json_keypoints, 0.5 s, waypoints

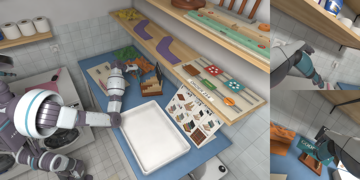R 766 -502 178, 19 -22 -96, 49 -82 29, 0, tips 27 66 146, 29 87 155, 6 83 155. L 501 545 292, 83 -42 -37, -54 -75 -37, 119, tips 21 14 152, 30 -130 154, 6 -130 154. Base. Camera -379 -734 1201, 67 14 -72, 20 -98 0
{"right": {"points": [742.4, -475.4, 292.7, 760.6, -493.6, 175.1, 770.4, -510.1, 180.9], "thumb": [26.9, 66.4, 145.7], "index": [29.2, 86.6, 155.1], "middle": [6.1, 83.2, 154.9]}, "left": {"points": [401.7, 594.6, 336.3, 463.5, 492.3, 265.9, 539.1, 597.0, 317.4], "thumb": [21.4, 13.5, 151.9], "index": [29.9, -129.6, 153.6], "middle": [5.8, -130.1, 154.5]}, "base": [0.0, 0.0, 0.000]}

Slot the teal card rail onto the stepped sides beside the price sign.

{"right": {"points": [743.8, -596.4, 301.6, 766.7, -628.2, 187.8, 774.3, -644.9, 195.7], "thumb": [28.5, 74.7, 141.1], "index": [29.0, 78.7, 153.5], "middle": [6.3, 80.8, 154.0]}, "left": {"points": [401.6, 594.9, 335.7, 463.4, 492.6, 265.3, 539.0, 597.3, 316.8], "thumb": [21.3, 13.5, 151.9], "index": [29.9, -129.5, 153.6]}}
